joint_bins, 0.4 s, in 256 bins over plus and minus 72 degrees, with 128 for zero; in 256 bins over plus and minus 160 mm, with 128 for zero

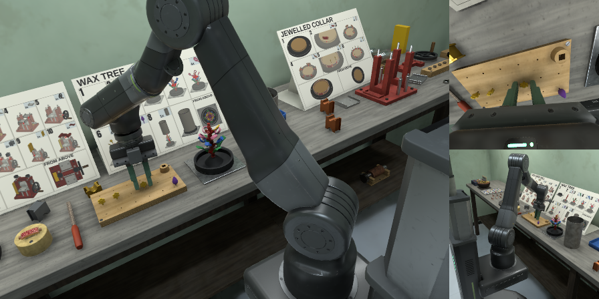R joints -35 38 81 7 68 40, 478 245 37, -17 3 -98, -15 -99 0, 25. Torso joints 336. Base. Camera -280 338 584, 76 -35 -54, -47 -88 -10

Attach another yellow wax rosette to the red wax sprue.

128 128 128 128 128 128 0 128 128 128 128
